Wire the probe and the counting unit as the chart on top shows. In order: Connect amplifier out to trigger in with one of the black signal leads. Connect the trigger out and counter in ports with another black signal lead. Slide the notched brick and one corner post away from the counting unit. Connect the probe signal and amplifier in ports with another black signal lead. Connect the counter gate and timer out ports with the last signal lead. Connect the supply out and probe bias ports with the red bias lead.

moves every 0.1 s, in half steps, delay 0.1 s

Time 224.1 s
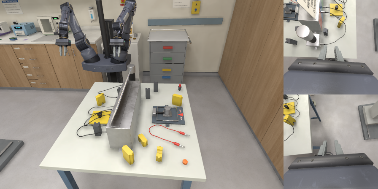C534 R329615575493584446401500514024e318540679 L443615560493584446401500513025e468537661

B500551499
B500556499
B500559500
B500563500
B500567500
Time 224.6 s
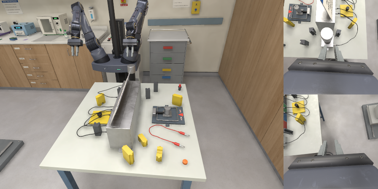C534 R356615572493584446401500514024e344540676 L470615556493584446401500514025e494537657

B500571499
B500574500
B500574500
B500575500
B500578499
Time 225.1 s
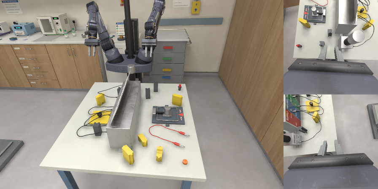C534 R393615567493584446401500514024e380540671 L507615551492584446401500514025e530537652

B500578500
B500580500
B500578500
B500577499
B500577499
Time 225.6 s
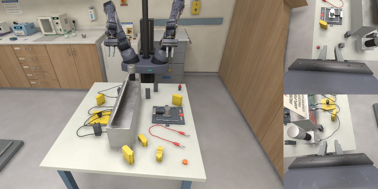C534 R433615561492584446401500514024e420540666 L547615546492584446401500514025e570537647

B500575500
B500572500
B501572500
B501567499
B500564500
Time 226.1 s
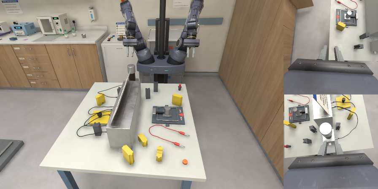C534 R470615556492584446401500514024e458540661 L584615541492584446401500514025e608537642

B499561500
B500557500
B500552499
B500547500
B500542500
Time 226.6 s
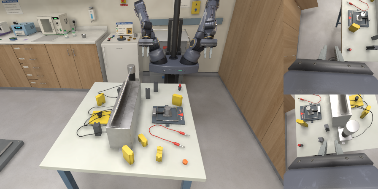C534 R499615553492584446401500514024e488540657 L613615536492584446401500514025e638537637

B500537500
B500531500
B500526500
B500520500
B500514500
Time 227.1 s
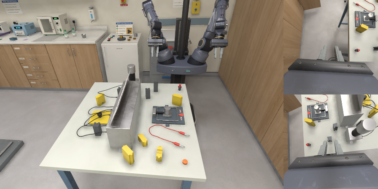C534 R516615550492584446401500514024e506540655 L630615534492584446401500514025e656537635

B500508500
B500504498
B500503494
B500506488
B500510481
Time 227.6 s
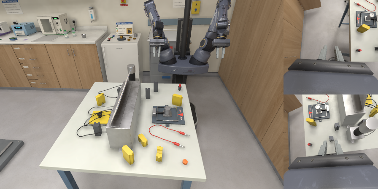C534 R518615551492584446401500515024e510540655 L632615533492584446401500515025e661537634

B500515474
B501518468
B501521462
B501525454
B501528449
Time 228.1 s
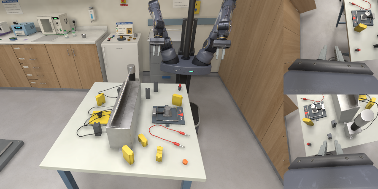C534 R518615557486584447403500526024e520540661 L629615528486584447403500526025e668537625

B502531443
B502533438
B502536433
B502539428
B503542424
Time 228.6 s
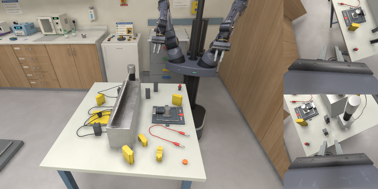C534 R519615572474584452413500549024e549540672 L620615516473584452413500549025e682537600

B503543421
B504544419
B504546416
B504547414
B504549410
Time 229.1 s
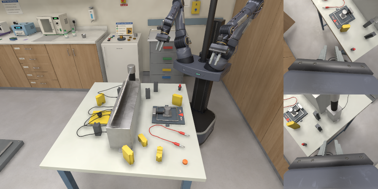C534 R525615587462584461428500570024e576540676 L608615507462584461428500570025e689537575

B504549410
B503548412
B504548411
B504547412
B504548411
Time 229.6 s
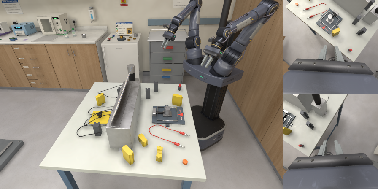C534 R537615602451584475454500589024e613540671 L590615500452584475454500589025e689537539

B504548412
B504546415
B503544420
B502541424
B503540425
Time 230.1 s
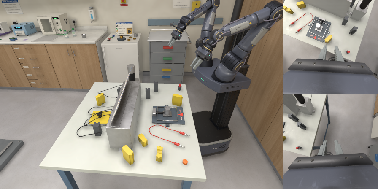C534 R552615612446584490482500598024e646540655 L572615499446584491482500598025e678537507

B503538430
B502535437
B501533440
B501529447
B501526452
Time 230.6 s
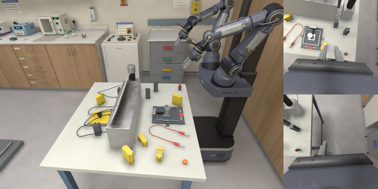C534 R566615616445584503506500600024e667540635 L559615502446584504506500600025e662537484

B501523458
B501520463
B501516471
B501512478
B500508485
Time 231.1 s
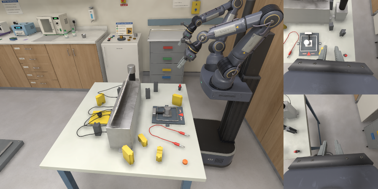C534 R574615617447584511520500598024e678540620 L551615505447584511520500598025e650537471

B500504491
B500503497
B500509500
B500520500
B501531500
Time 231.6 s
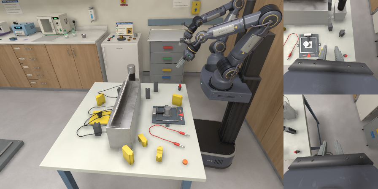C534 R574615617447584511521500598024e679540618 L550614504447584512521500598025e648537469

B501540499
B501548499
B501556499
B501562499
B501567499
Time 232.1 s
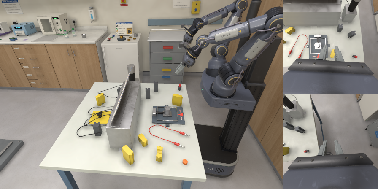C534 R569615593447584512522500598024e674540597 L544615481447584512522500598025e643537449

B502570499
B502571499
B502573499
B501571499
B501567499
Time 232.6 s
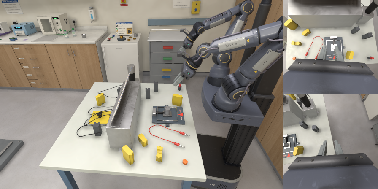C534 R561615558447584512522500598024e666540562 L535615446447584512522500598025e634537414

B501563499
B501554499
B501548499
B501539499
B501530500
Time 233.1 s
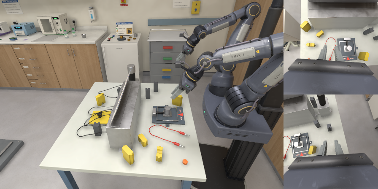C534 R554615530447584512522500597024e659540532 L529615418447584513522500597025e627537384

B500519500
B500509500
hold
hold
hold
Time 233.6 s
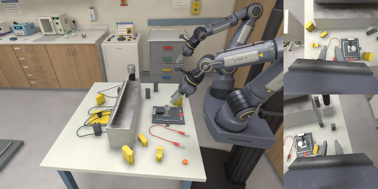C534 R553615524447584512523500597024e657540523 L527615412447584512523500597025e625537375

hold
hold
hold
hold
R499502492500494500506 L499502496500494500506
R495504480500486500500 L495506493500484500500
